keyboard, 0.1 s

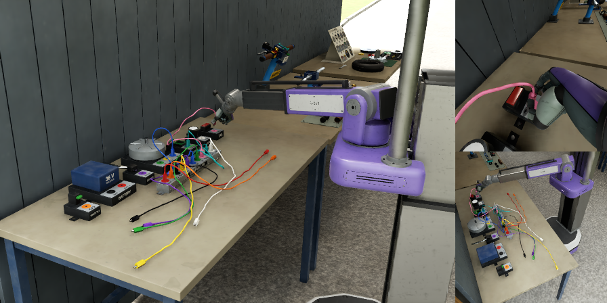R -59 733 2235, -63 77 12, 35 14 92, 0, tips 17 36 104, 19 59 104, 7 32 69, -8 29 63, -17 31 56. Base. Camera 805, 0 37 93, 100 -1 0

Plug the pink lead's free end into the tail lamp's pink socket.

> f2
